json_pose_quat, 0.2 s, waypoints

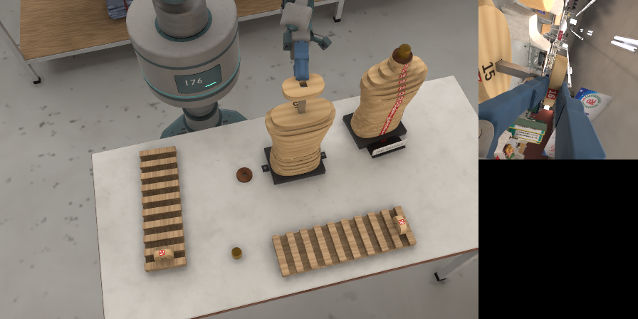R 414 230 404, 95 -32 0, 0 1 100, 17. Base. Camera 1059 -86 1283, -47 10 -88, 29 96 -5
{"arm": {"position": [0.414, 0.230, 0.404], "rotation": [0.577, 0.573, 0.415, 0.409], "gripper": 0.017}, "base": [0.000, 0.000, 0.000]}

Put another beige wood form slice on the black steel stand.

{"arm": {"position": [0.415, 0.231, 0.401], "gripper": 0.000}}
